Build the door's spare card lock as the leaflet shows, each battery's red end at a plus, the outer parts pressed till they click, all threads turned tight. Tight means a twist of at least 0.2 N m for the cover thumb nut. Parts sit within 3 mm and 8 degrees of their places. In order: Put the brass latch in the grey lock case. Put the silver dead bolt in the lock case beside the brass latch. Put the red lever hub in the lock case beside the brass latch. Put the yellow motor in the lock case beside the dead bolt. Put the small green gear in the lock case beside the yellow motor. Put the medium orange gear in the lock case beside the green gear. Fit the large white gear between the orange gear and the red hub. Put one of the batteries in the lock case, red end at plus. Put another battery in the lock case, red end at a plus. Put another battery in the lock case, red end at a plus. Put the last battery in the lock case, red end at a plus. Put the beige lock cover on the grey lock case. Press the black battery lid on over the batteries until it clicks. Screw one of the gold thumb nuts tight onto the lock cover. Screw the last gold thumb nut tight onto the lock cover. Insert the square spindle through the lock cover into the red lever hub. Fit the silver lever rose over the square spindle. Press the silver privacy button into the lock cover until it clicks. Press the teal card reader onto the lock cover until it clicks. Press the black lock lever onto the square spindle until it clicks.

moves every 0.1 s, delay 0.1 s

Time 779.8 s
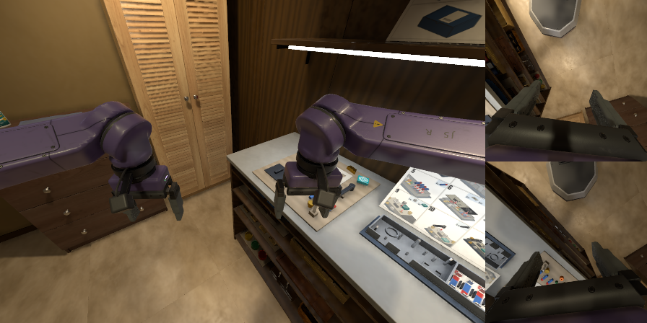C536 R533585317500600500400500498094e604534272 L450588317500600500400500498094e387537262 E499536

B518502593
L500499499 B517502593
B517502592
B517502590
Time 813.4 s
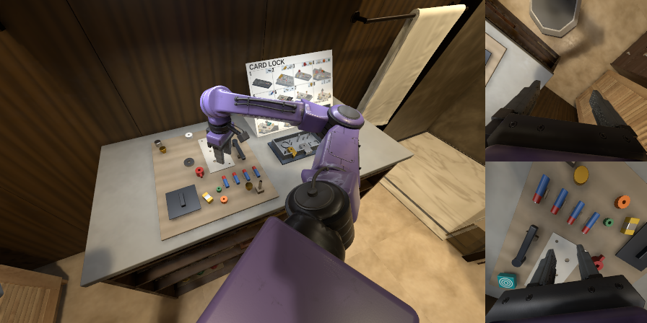C549 R480621358501600499447500416040e562579350 L400583248500600500440500420094e404532164 E447549

R451504485501542500500
R452508485500542500500
R456510486500540501500
R469509490500530501500
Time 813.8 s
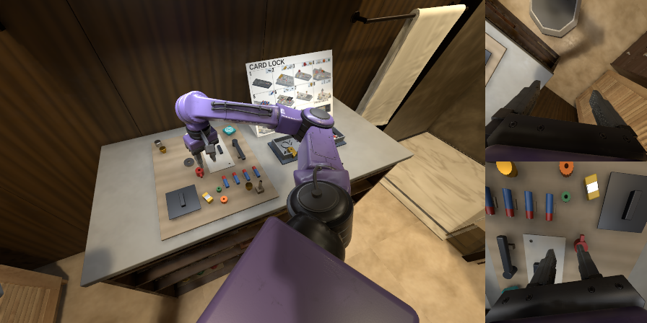C549 R465623353501600500415500447040e547583354 L400583248500600500440500420094e404532164 E447549

R483505494
R494502498
hold
hold
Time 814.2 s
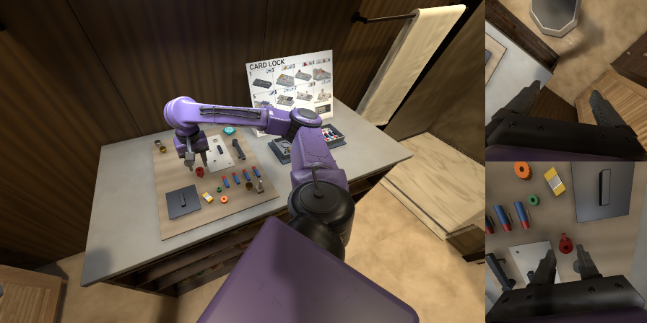C549 R461624352500600500408500461040e543583355 L400583248500600500440500420094e403532164 E447549

hold
R500511499
R501520498
R501525498500501500500
